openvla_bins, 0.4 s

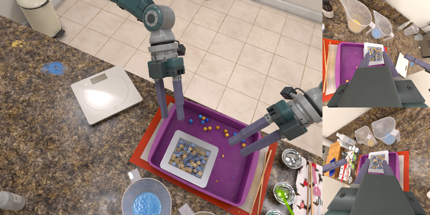R 28 17 577, 15 96 25, -78 -5 62, 38. L 187 92 544, -71 55 44, -70 -59 -39, 38. Camera 1633, 5 -48 -88

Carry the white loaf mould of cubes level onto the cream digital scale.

126 144 157 128 128 128 122 126 143 157 128 128 128 123
